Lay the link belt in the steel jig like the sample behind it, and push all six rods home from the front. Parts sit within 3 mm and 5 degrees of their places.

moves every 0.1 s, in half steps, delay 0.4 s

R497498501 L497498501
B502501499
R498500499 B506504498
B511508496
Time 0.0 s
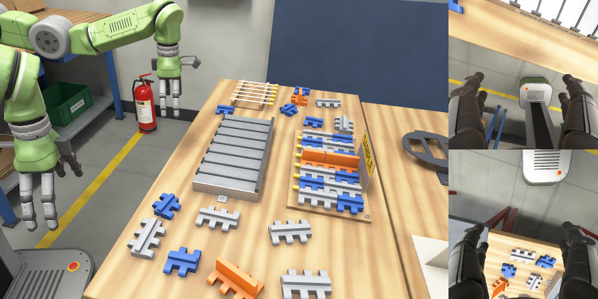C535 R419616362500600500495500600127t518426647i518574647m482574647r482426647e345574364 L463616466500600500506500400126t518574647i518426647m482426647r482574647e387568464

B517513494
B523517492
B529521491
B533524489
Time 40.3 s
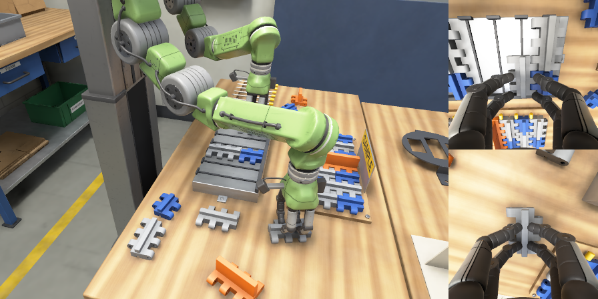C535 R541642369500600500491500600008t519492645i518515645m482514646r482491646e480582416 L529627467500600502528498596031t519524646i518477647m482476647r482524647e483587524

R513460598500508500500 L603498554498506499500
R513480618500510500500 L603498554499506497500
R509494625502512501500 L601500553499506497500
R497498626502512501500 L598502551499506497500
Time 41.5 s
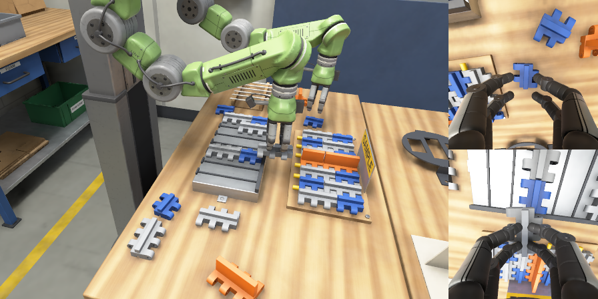C535 R536624425500600499510501599008t519492645i518515645m482514646r482491646e465583435 L585631494499600500539500592031t519524646i518477647m482476647r482524647e513580520

R433506581503510504500
R449514562501506503500
R466518541502504501500
R482512522
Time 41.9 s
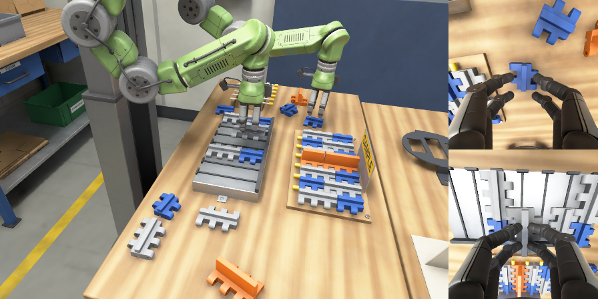C535 R519624446501600499519501598008t519492645i518515645m482514646r482491646e448586437 L586635495500600500540500592031t519524646i518477647m482476647r482524647e514581520

hold
hold
hold
hold
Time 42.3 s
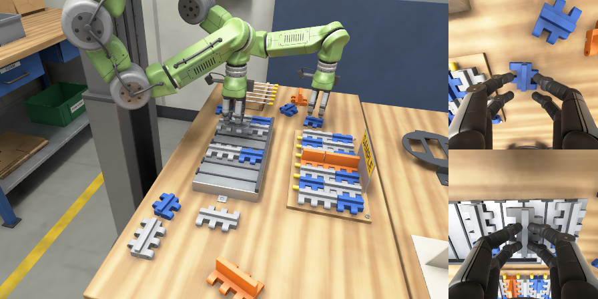C535 R510627458500600499524501597008t519492646i518515645m482514646r482491646e442588433 L586635495500600500540500592031t519524646i518477647m482476647r482524647e514581520

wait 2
L498498499
hold
L497498501
hold
Le503510499
R495504497502496501500
R494510495504494500500
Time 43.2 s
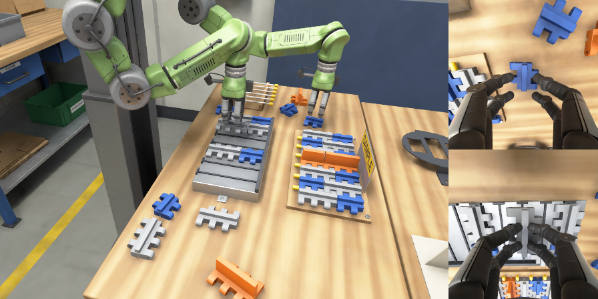C535 R510627458500600500524500597008t519492646i518515645m482514646r482491646e441589433 L586635494500600500540500592031t519524646i518477647m482476647r482524647e514581520

R496514496
R496518498e494504499
R497518501e496504498
R497518501e496506498
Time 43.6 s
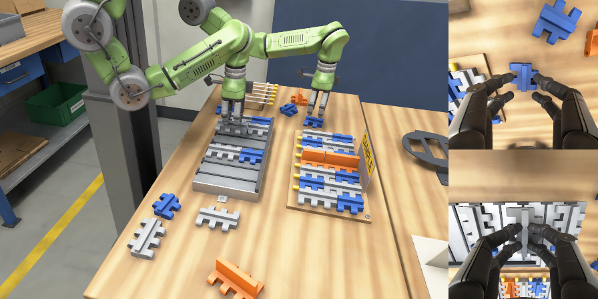C535 R510628458500600501522499598008t519492646i518515645m482514646r482491646e441589433 L586635495500600500540500592031t519524646i518477647m482476647r482524647e514583520

R500514500
R498512499
hold
R497502501
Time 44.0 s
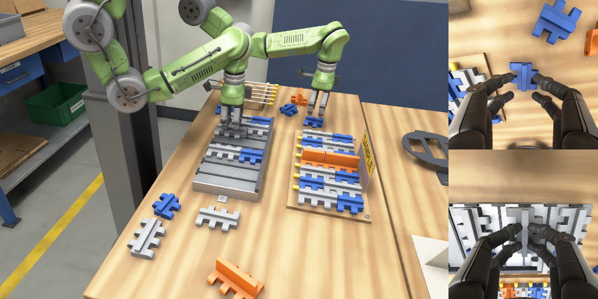C535 R509632458500600502521498598008t519492646i518515645m482514646r482491646e439591433 L586635495500600500540500592031t519524646i518477647m482476647r482524647e514583520

hold
hold
Rt500506497i500491497m500487495r500511495 L497516501t500498500i500503500m500503500r500497500
R497498501t500502499i500497499m500495498r500504498 L498534504t500496500i500505500m500506500r500495500
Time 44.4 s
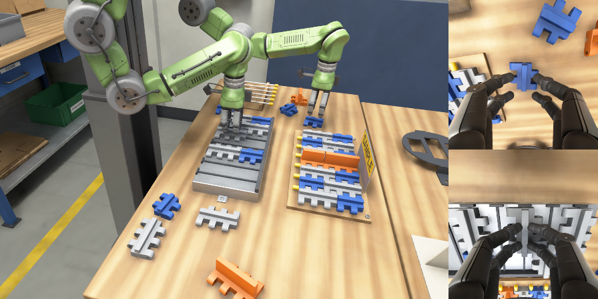C535 R509634458500600502521498598008t519492646i518515645m482514646r482491646e439592433 L586635495500600500540500592031t519524646i518477647m482476647r482524647e514583520

Rt500499500i500501500m500501500r500499500 L498538504t500496500i500505500r500495500
R500496500t500499500i500501500r500499500 L497532501t500496500i500505500m500506500r500495500
R500484500t500498500i500502500m500502500r500499500 L497518501t500496500i500505500m500506500r500495500
R497472501t500498500i500502500m500502500r500498500 Lt500496500i500505500m500506499r500495500
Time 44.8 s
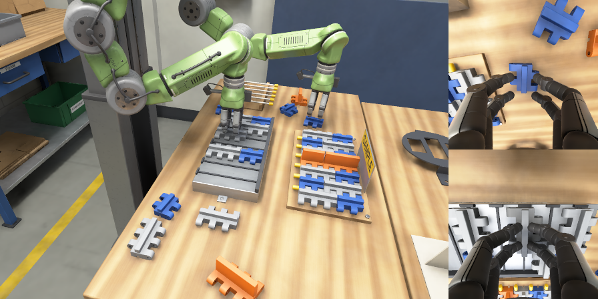C535 R509634458500600502521498598008t519492646i518515645m482514646r482491646e439592432 L586638495500600500540500592029t519523646i518478647m482477647r482523647e513584520

R497468501t500493500i500506500m500505500r500493500 Lt500496500m500503499r500499500
R500470500t500488500i500511501m500509500r500488500 Lt500496500i500499500m500501499r500500499
R500482500i500508501m500507500 Lt500496501i500499500
Rt500493500i500504501m500504500 L496506503t499500500i500501500m500502500r500498500
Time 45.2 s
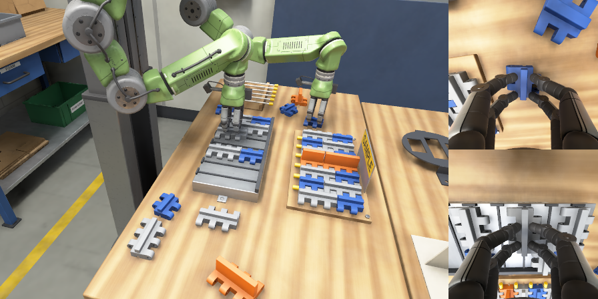C535 R509632458500600502521498598012t519489646i518517645m482516646r482489646e439591433 L586643495500600500539500592018t519517646i518483646m482483647r482518647e513585520

R499498502i500499500 Lt500496498i500508498m500509497r500492498
Ri500498500 Lt500496498i500510497m500511497r500491498
Ri500498500r500499500 Lt500495498i500510497m500511496r500492497
Lt500494498i500511496m500511496r500492497
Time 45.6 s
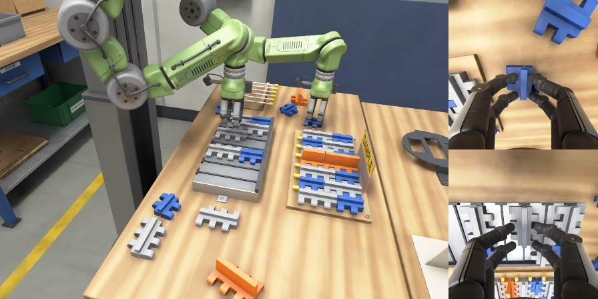C535 R509627458500600502521498598033t519478646i518526646m482523647r482478646e440589433 L586642495500600500540500592014t519513647i518483647m482483647r482518646e513585520

Lt500493497i500508497m500514494r500491496
Li500509497m500515494r500490496
Lt500492497i500510496m500517493r500488495
Lt500491497i500511495m500518492r500487495
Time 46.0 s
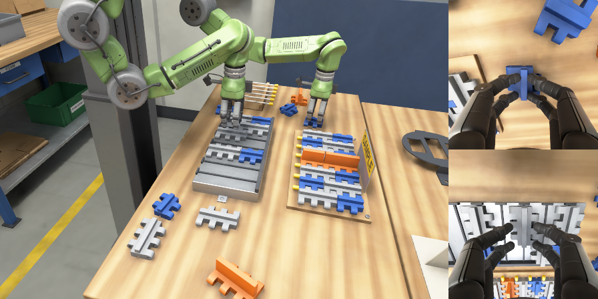C535 R509626458500600502521498598033t519476646i518524646m482524647r482476646e440588433 L586643495500600500540500592008t519513646i518489645m482485647r482514646e513585520

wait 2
R517498479500502500500 L496478503
R537496453500504500500e519486516 L495450502e500496500
R555498431500508500500 L489430495
R565498419498510499500 L475426483500498500500
R572498409498512499500 L451436464499496502500
R575498403498512499500 L427454445501494503500
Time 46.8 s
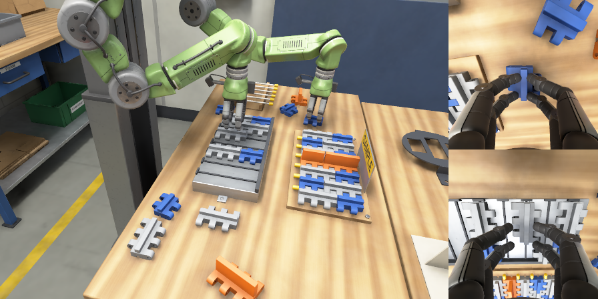C535 R512626454500600502522498598033t519476646i518524646m482524647r482476646e441588434 L586640495500600500540500592007t519512646i518489645m482485647r482513645e513585520

R572498402496512498500 L410476435502492501500
R566498399496512498500 L402492428500492500500
R550498391498512499500 L398498427499492502500
R533498385498512499500 L397498428499492502500
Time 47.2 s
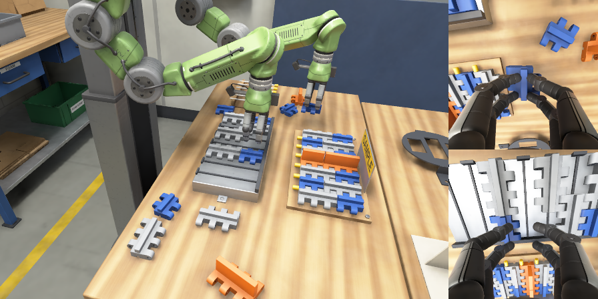C535 R527626436499600503530498596033t519476646i518524646m482524647r482476646e452586437 L578626490500600499538500593007t519512646i518489645m482485647r482513645e510583519

R505498382496514498500 L397500428499492502500
R481498381496514498500 L399500429499492502500t500491496i500511495m500519491
R461498385496512498500 L403500434499492502500
R448498389496512498500 L415504442499492502500
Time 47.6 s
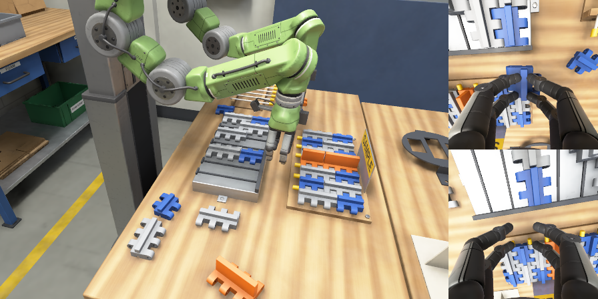C535 R540626413499600502538498592033t519476646i518524646m482524647r482476646e468585433 L557624474501600500532500595007t519512646i518489645m482485647r482513645e499585517

R444498392497512501500 L436510457499494502500
R444498392497512501500 L458514472
R444500392497512501500 L479510487499498502500
R444500392497512501500
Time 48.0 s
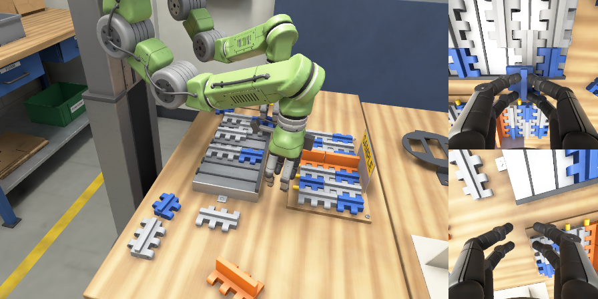C535 R535626387500600502547499588033t519476646i518524646m482524647r482476646e472583426 L537624459501600500526500597007t519512646i518489645m482485647r482513645e491587516

R445498394497512501500
R445498396497510501500
R449502405497510501500
R455508420497508501500
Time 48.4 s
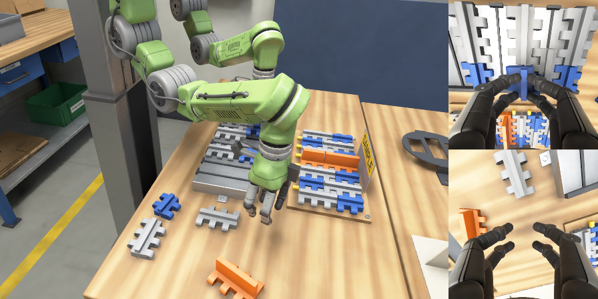C535 R523626362500600501555499584033t519476646i518524646m482524647r482476646e472582418 L529627454500600500523500597007t519512646i518489645m482485647r482513645e488590514

R470520447497506501500
R487528473
R495518493
R497504501
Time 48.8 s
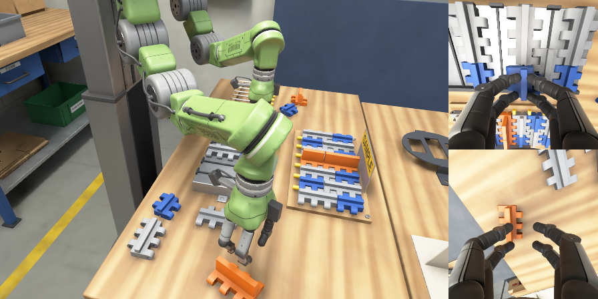C535 R512627340500600501561499579033t519476646i518524646m482524647r482476646e473580406 L529627454500600500523500597007t519512646i518489645m482485647r482513645e488590514

Re496486504 Le496472504
Re498486504 Le496474504
R498498504498500499500
hold
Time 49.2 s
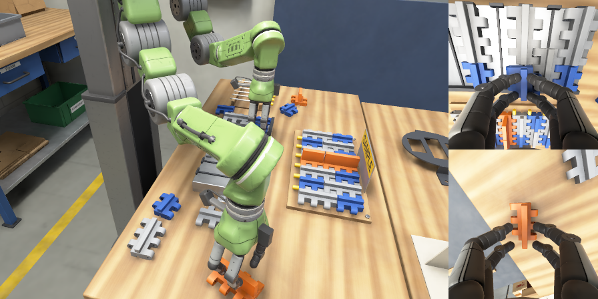C535 R509632334499600501563500578033t519476646i518524646m482524647r482476646e473580401 L529627454500600500523500597007t519512646i518489645m482485647r482513645e488590514

hold
hold
hold
R498496504
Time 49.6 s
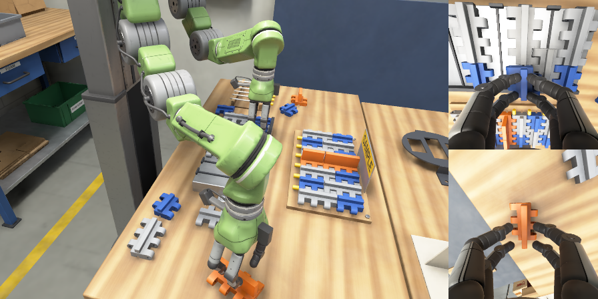C535 R509632335500600500563500578033t519476646i518524646m482524647r482476646e472579402 L529626454500600500523500597007t519512646i518489645m482485647r482513645e488586515

L500498504
hold
L498500504
hold
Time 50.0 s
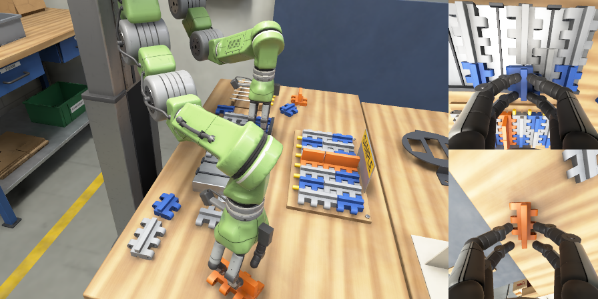C535 R509632334500600500563500578033t519476646i518524646m482524647r482476646e472579402 L529627454500600500523500597007t519512646i518489645m482485647r482513645e488586515

hold
L498504499500504500500
L499510497499506502500
L498516499499504502500m500520490
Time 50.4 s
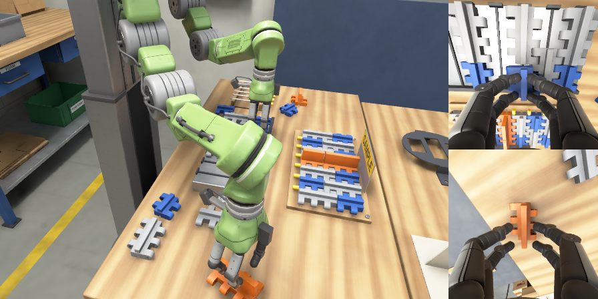C535 R509632335500600500563500578033t519476646i518524646m482524647r482476646e472579402 L529627454500600500523500597007t519512646i518489645m482485647r482513645e488586515

L499518502
L499518502
L499516502
L499514502
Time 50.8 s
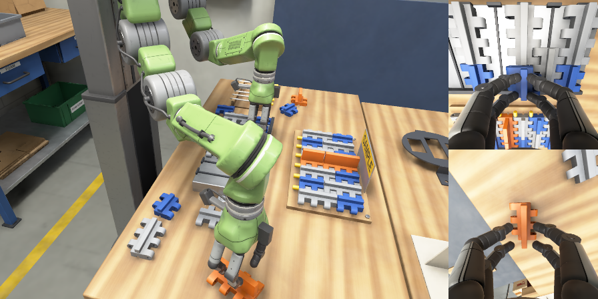C535 R509632335500600500563500578033t519476646i518524646m482524647r482476646e472579402 L529628453499600500526500597007t519512646i518489645m482485647r482513645e488587515

L498512504
hold
L498502504
hold
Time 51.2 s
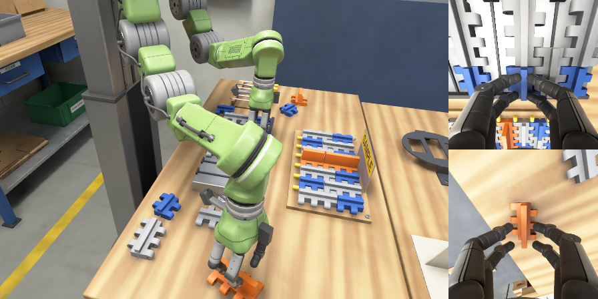C535 R509632335500600500563500578033t519476646i518524646m482524647r482476646e472579402 L529633453499600500526500597007t519512646i518489645m482485647r482513645e488589515

hold
R496514507t500502500i500498500m500497500r500502500 L499498502t500494498i500508497m500515494r500491497
R495528511500502500500t500504500i500495500m500495500r500505500 Lt500498499i500503499m500505498r500497499
R496532509 Lt500501500i500499500m500499500r500501500
R498526504t500504500i500495500m500495500r500504500 L498496504t500501500i500499500m500499500
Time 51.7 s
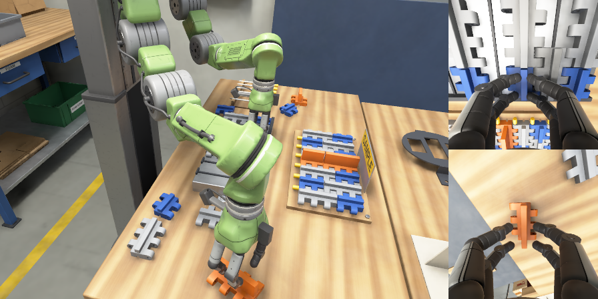C535 R509632335500600500563500578033t519476646i518524646m482524647r482476646e472579402 L529634453499600500526501597007t519512646i518489645m482485647r482514645e488590516

R498516504t500504500i500495500m500495500r500505500 L499484502t500502500i500498500m500498500r500502500
Ri500495500m500495500 L499472502t500502500i500498500m500497500r500503500
Rt500504500i500495500m500495500r500505500 L497466501t500506500i500493500m500494500r500506500
Rt500504501i500495500m500495500r500505500 L498468504t500508501i500491501m500493500r500507501
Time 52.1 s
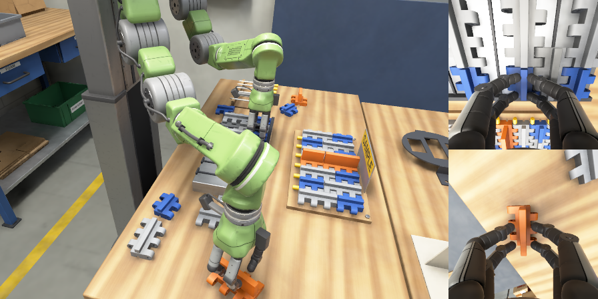C535 R509637336500600500563500577026t519479646i518521646m482520647r482480646e472581403 L529634453499600500526501597009t519513646i518488646m482484647r482514646e488590515

Ri500495500m500495500r500505500 L498480504i500492501r500506501
Rt500504500i500495500m500495500r500505500 Li500495501
Rt500501500i500499500m500499500r500501500 Lt500502500
Rt500505498i500494497m500493497r500507497 Li500498500r500501500
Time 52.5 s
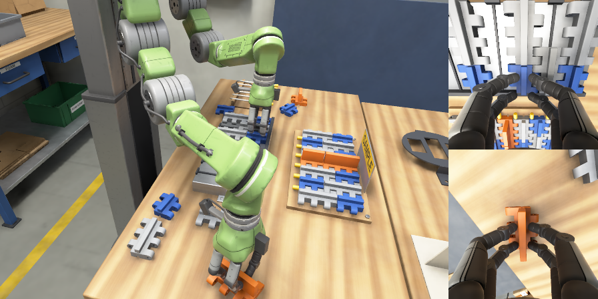C535 R509639336500600500564500577016t519484646i518515646m482515647r482484646e471582403 L529629453499600500526501597015t519517646i518485646m482481647r482517646e488588515

Rt500509496i500487494m500486494r500513494 Lr500501500
Rt500512495i500483492m500482492r500517492
R497494501i500484493m500483492 L499498506
R497472501 L509496527500496500500
R500448504 L519496552500492500500
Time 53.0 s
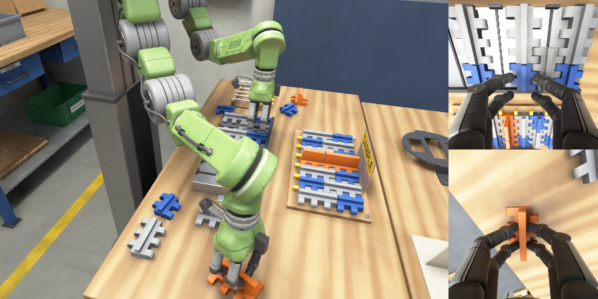C535 R509639336500600500563500577010t519487647i518512647m482512647r482487647e471582403 L529627453499600500526501597030t519524647i518477647m482476647r482523646e488586515

R506430514 L529496577500488500500
R513426529500496500500 L537498597501486498500
R526440555500492500500 L540498607501484498500
R538460580500492500500 L541500610501482498500
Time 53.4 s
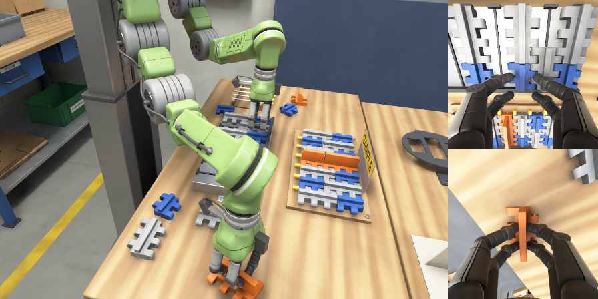C535 R509637336500600500563500577007t519488646i518511646m482511647r482488646e471581403 L530626455499600500525500597032t519524647i518476647m482476647r482524646e488586516

R548478596502490501500 L542500608501482498500
R553492605502488501500 L542500608503482499500
R554498607503488499500 L539500602503484499500
R554498607501488498500 L535500591503486499500
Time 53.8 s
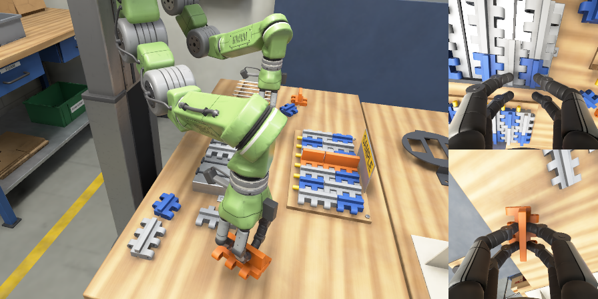C535 R512623342500600499561500579007t519488646i518511646m482511647r482488646e472577406 L538626475499600499515501599032t519524647i518476647m482476647r482524646e484587525

R554500607500488500500 L527498572503488499500
R554500607502486501500 L518498549501492498500
R552498606503486499500 L510500525501496498500
R549498607501488498500 L503500508
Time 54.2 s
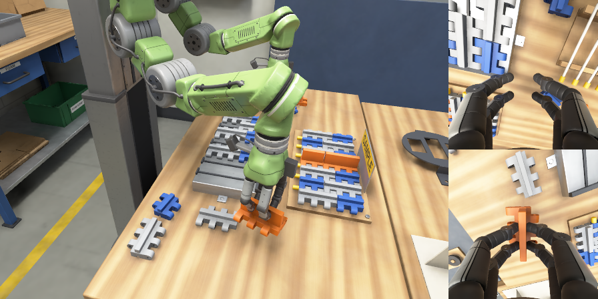C535 R523620364500600500555500584007t519488646i518511646m482511647r482488646e472578417 L547626498499600499502501600032t519524647i518476647m482476647r482524646e481587531

R539500611503488499500
R523500614503486499500
R500498616501486498500
R478498616503486499500
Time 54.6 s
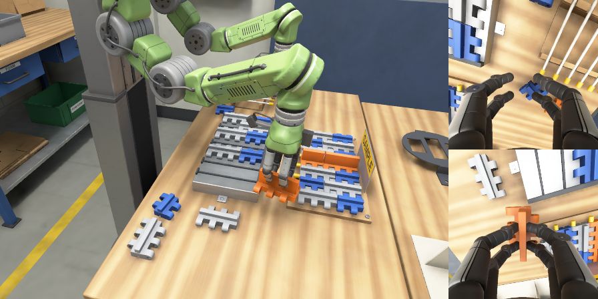C535 R535620387500600499546501589007t519488646i518511646m482511647r482488646e472580426 L552626509500600499495501600032t519524647i518476647m482476647r482524646e481586531

R455500607502486501500
R438500597502488501500
R434502588502488501500
R440506575502490501500
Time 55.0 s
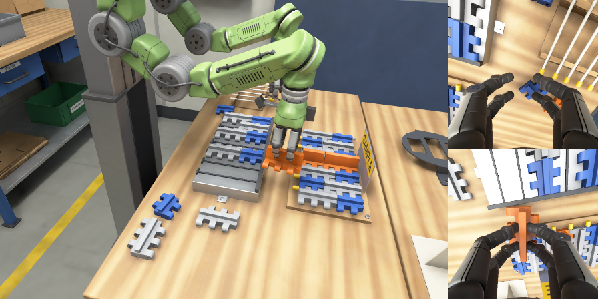C535 R541620412500600499537501593007t519488646i518511646m482511647r482488646e470582432 L552626509500600500495500600032t519524647i518476647m482476647r482524646e481586531

R455512554502494501500
R470516534502496501500
R485510517
R495504506
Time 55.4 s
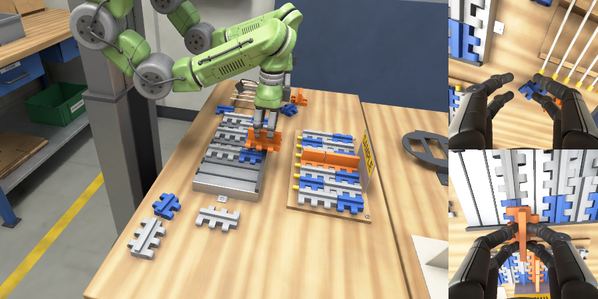C535 R529620434500600499527501596007t519488646i518511646m482511646r482488646e457583437 L552626509500600500495500600032t519524647i518476647m482476647r482524646e482586531

hold
hold
hold
hold
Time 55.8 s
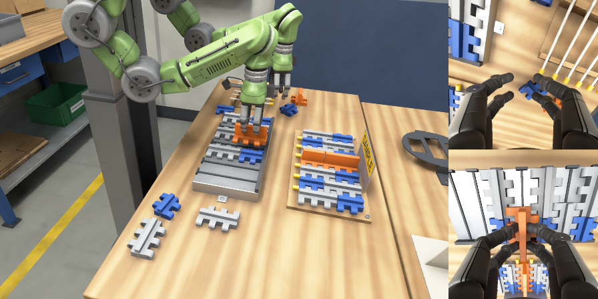C535 R523623443500600499524501597007t519488646i518511646m482511646r482488646e450585437 L552626509500600500495500600032t519524647i518476647m482476647r482524646e482586531

R498498499
R496500498 L496498498
R496500498
hold
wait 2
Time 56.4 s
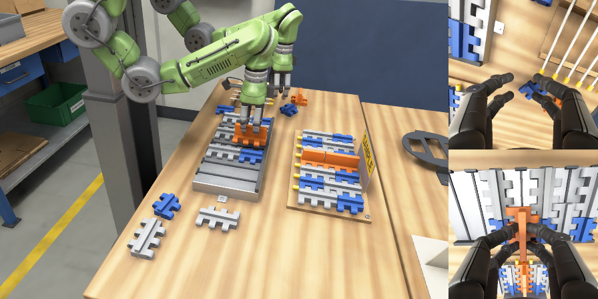C535 R522623443500600500524500597007t519488646i518511646m482511646r482488646e450586437 L552626509500600500495500600032t519524647i518476647m482476647r482524646e482586531

R499508502500498500500
R497516501
R497522501e496506500
R497524501e496502500
R497520501
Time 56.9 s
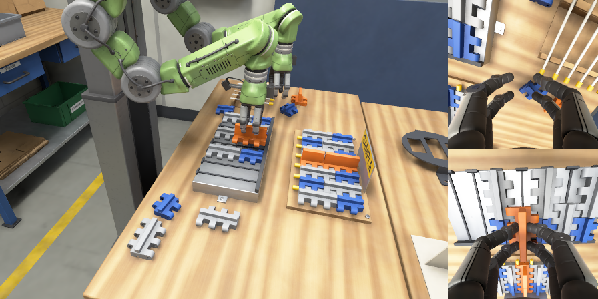C535 R522623442500600500524500597007t519488646i518511646m482511646r482488646e450586437 L552626509500600500495500600032t519524647i518476647m482476647r482524646e481586531

R498516499500500500500
R500510500
hold
hold
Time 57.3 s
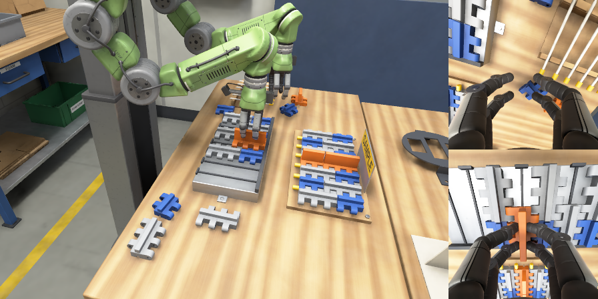C535 R522628443499600500523500597007t519488646i518511646m482510646r482488646e449587437 L552626509500600500495500600032t519524647i518476647m482476647r482524646e481586531

Rt500508497i500488495m500488495r500512495 L497484501
R500498500t500503499i500496499m500496499r500504499 L500470500
Rt500499500i500501500m500501500r500499500 L500464500
R498496499t500499500i500501500m500501500r500499500 L498466499
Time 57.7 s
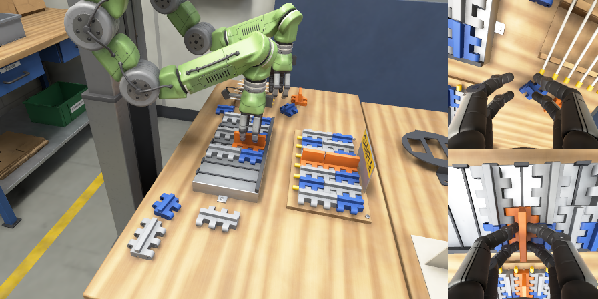C535 R522630443499600500523500597007t519488646i518511646m482511646r482488646e449588437 L552626509500600500495500600032t519524647i518476647m482476647r482524646e481586531

R497476501t500498500i500502500m500502500r500499500 L497480501
R499454502t500498500i500502500r500498500 Le497474501
R499446502t500495500i500506500m500507500r500495500e503460499 Le497478501
R497450501t500491500i500510500m500511500r500491500e502474501 Le497484501
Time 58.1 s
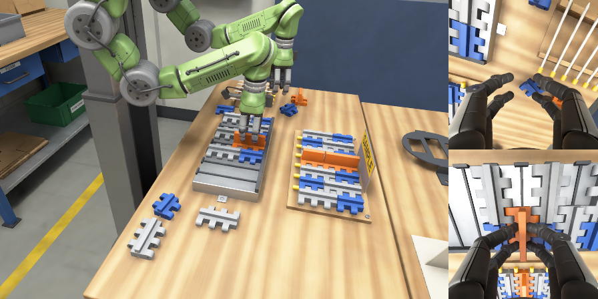C535 R522630443499600500523500597009t519487647i518512647m482512647r482487647e449588437 L552621509500600500495500600032t519524647i518476647m482476647r482524646e482583531

R497468501
Ri500506500e496480500
hold
Rr500499500
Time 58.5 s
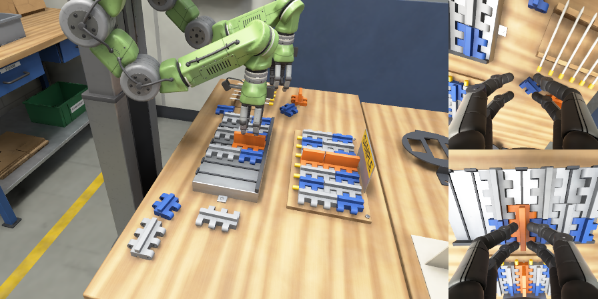C535 R522622443500600500523500597016t519484647i518515647m482514647r482484647e449583437 L552618509500600500495500600032t519524647i518476647m482476647r482524646e482581531

R497500501501500498500 B499500499
B493501495
B481504487
B468508479
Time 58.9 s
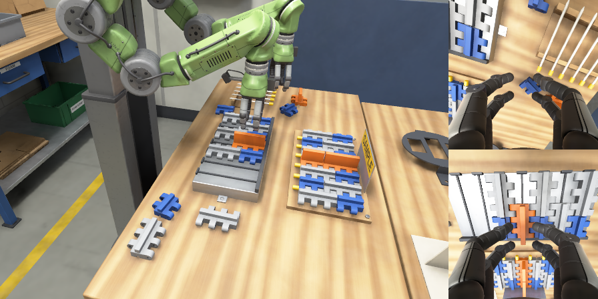C535 R522618443499600500523500597032t519476647i518523647m482524647r482477647e450581437 L552618509500600500495500600032t519524647i518476647m482476647r482524646e482579531

B457512471
B449514465
R493496505498500499500 B443515461
B442516460
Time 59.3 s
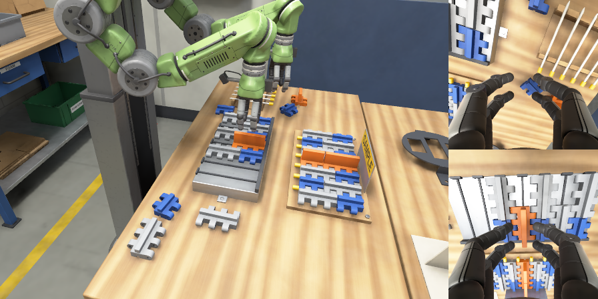C535 R519619442499600501525500597032t519476647i518524647m482524647r482476647e445581438 L550619508500600500497500600032t519524647i518476647m482476647r482524646e479579532

B443516461
B448514464
B456512469
B466509475
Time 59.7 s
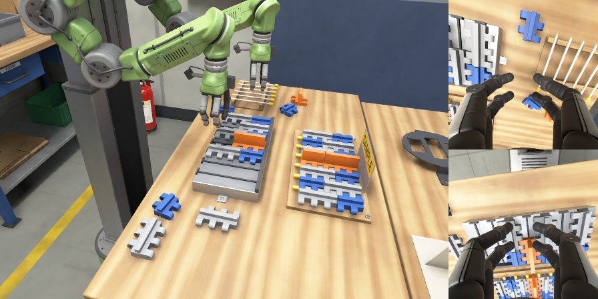C535 R492618447500600500535500594032t519476647i518524647m482524647r482476647e420581450 L530618509500600500507500600032t519524647i518476647m482476647r482524646e463579540

B478506484
B490503493
L508502493
hold
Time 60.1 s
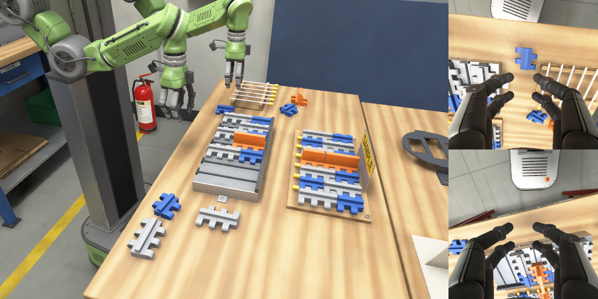C535 R467618454500600500545500589032t519476647i518524647m482524647r482476647e396581465 L511618512500600500518500598032t519524647i518476647m482476647r482524646e448579549

hold
hold
hold
hold
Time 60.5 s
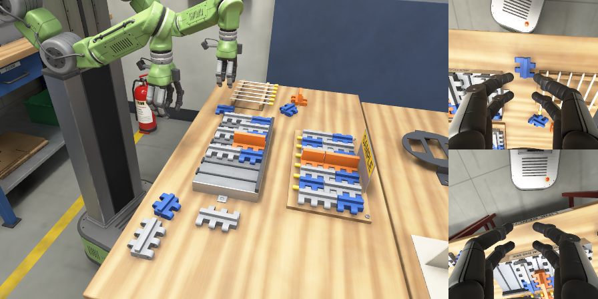C535 R460618456500600500548500588032t519476647i518524647m482524647r482476647e390581469 L506618513500600500521500598032t519524647i518476647m482476647r482524646e445579552

hold
hold
hold
R510500476500484500500 L496524503e491506504
